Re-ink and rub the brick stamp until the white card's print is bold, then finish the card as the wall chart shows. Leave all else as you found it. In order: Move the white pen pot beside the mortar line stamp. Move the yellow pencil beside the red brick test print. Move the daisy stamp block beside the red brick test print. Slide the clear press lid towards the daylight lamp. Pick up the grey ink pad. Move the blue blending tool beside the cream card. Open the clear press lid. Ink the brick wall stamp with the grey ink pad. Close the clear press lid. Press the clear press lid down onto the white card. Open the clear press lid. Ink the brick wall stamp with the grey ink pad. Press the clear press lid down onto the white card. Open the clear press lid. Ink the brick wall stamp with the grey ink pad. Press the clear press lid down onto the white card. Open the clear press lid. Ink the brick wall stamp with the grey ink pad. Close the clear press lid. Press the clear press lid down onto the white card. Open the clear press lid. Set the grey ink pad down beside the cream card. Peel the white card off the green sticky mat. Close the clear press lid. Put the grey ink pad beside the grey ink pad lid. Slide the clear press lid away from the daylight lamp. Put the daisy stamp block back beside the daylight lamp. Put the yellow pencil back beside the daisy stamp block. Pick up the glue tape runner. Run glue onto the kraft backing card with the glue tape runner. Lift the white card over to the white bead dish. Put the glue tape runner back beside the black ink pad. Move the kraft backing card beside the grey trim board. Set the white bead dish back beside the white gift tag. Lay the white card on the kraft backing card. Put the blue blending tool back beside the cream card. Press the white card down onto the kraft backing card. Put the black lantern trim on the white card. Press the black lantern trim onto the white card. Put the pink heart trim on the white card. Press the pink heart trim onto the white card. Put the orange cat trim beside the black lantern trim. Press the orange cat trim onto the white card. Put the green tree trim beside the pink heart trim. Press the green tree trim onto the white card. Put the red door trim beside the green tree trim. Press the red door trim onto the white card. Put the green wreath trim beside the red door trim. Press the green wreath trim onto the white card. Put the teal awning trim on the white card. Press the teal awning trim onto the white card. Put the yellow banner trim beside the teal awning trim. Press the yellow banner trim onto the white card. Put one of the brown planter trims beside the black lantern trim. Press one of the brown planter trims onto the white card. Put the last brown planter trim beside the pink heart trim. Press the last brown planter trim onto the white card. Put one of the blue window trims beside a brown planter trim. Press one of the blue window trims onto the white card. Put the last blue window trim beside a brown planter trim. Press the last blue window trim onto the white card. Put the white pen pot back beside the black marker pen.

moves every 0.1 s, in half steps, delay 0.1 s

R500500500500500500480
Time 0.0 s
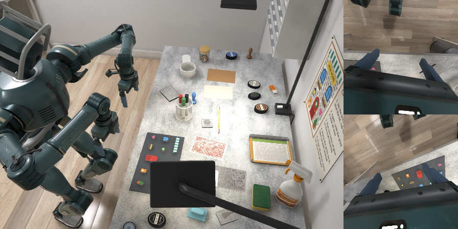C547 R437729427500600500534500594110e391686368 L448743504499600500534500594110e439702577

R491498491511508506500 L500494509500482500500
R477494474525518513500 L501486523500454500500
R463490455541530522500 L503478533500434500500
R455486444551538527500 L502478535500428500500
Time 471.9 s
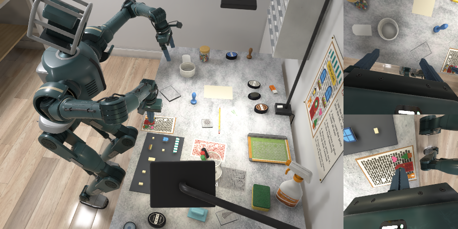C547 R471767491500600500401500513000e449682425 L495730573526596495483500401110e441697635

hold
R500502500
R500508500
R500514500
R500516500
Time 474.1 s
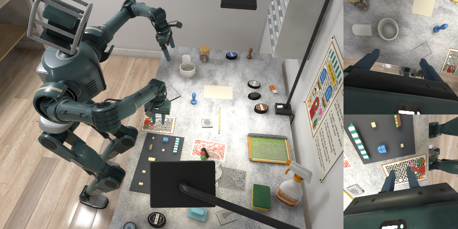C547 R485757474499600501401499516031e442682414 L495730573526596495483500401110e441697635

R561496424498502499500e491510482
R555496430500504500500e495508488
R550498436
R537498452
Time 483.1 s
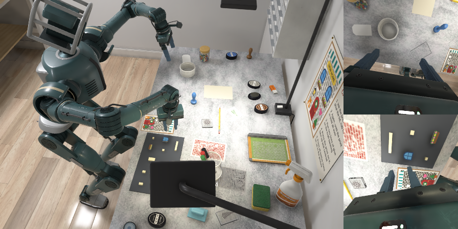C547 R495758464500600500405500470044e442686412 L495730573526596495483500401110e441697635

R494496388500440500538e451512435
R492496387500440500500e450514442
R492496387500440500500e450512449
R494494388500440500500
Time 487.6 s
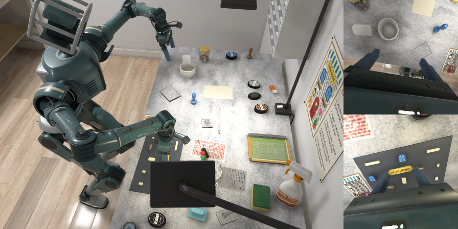C547 R491758438500600499484499401065e431690398 L495730573526596495483500401110e441697635

R501506614e553490553
R500506611500496500500
R499506613
R500504611
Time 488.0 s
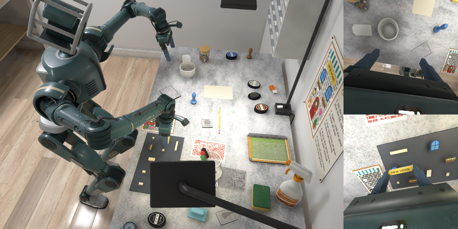C547 R491759461500600500486499401065e442689410 L496730573526596496483500401110e441697635

R501504605500498500500e545496569
R500504595e538496565
R500504572501498498500e527500551
R501502550e518502534
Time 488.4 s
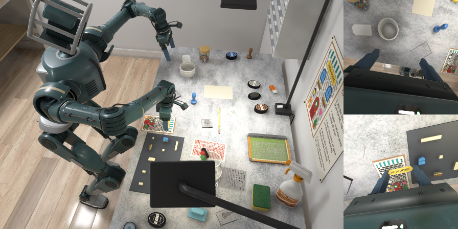C547 R491760483500600499487499401065e450689423 L495730573526596495483500401110e441697635

R501500523e509500518
R500500509
hold
hold
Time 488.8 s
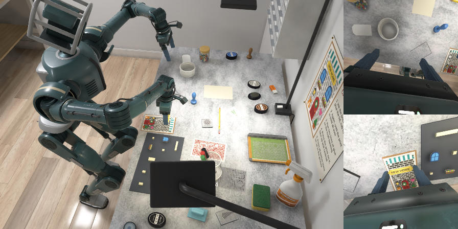C547 R491760488500600500488500401065e451689425 L495730573526596495483500401110e441697635

hold
R498520499
R498540499
R498546499
R500538500
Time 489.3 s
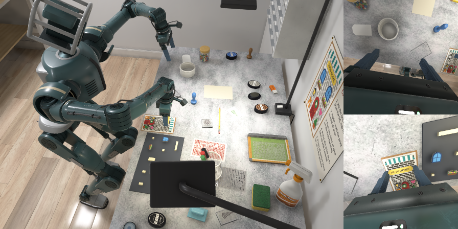C547 R490765488500600500488500401065e452692426 L496730573526596495483500401110e441697635

R499528502
R499522502500500500510
R498512499500500500509
hold
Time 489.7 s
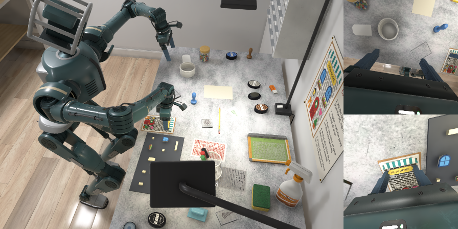C547 R490771488500600500488500401073e453695426 L496730573526596495483500401110e441697635

hold
R500500500
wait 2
R500494500
R500488500e500488504
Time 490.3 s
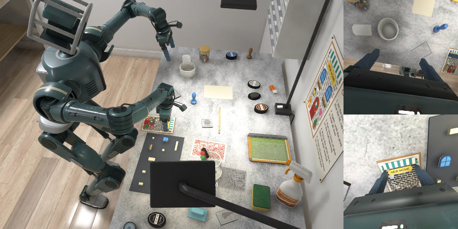C547 R490771488500600500488500401074e452695426 L496730573526596495483500401110e441697635

R502486501
R500488500
R500492500
R500496500
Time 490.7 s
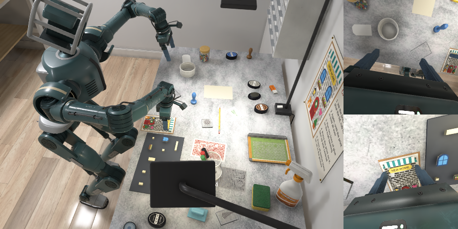C547 R490768488500600500488500401074e452693426 L495730573526596495483500401110e441697635

hold
R500500500500500500460
R500500500500500500460
R500500500500500500460
R500500500499500502460
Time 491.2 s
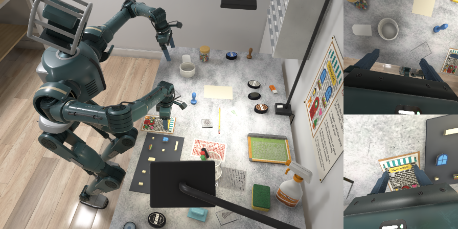C547 R490768488500600500488500401058e452693426 L495730573526596495483500401110e441697635

R500500500499500502460
R500500500500500500460
R500500500501500498465
hold
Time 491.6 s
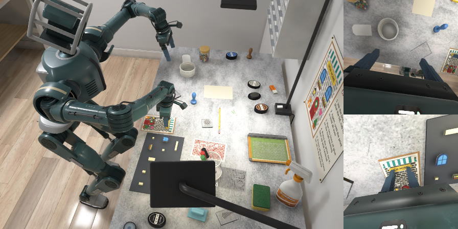C547 R490768488500600500488500401022e452693426 L496730573526596495483500401110e441697635

hold
hold
hold
hold
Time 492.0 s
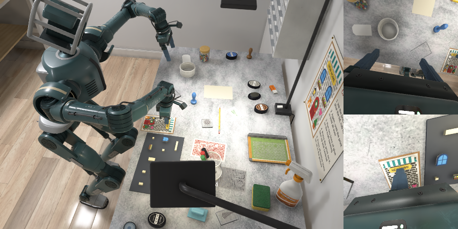C547 R490768488500600500488500401000e452693426 L495730573526596495483500401110e441697635

R500504500
R500510500
R500516500
R500518500
R500514500
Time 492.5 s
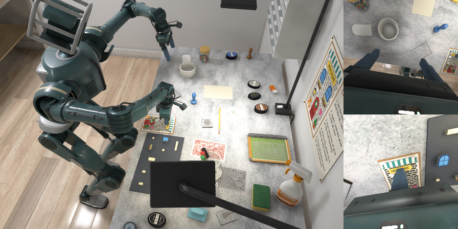C547 R490770488500600500488500401000e452694426 L495730573526596495483500401110e441697635

hold
hold
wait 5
R500486500
R499460497501500503540
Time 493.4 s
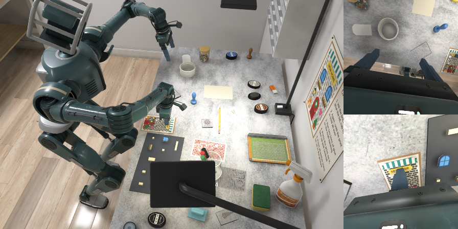C547 R490770488500600500488500401000e452694426 L495730573526596495483500401110e441697635

R491440479500498500540e481464476
R478442457500494500540e469462456
R466460432500492500539e456474434
R458480417502490501500e448490423
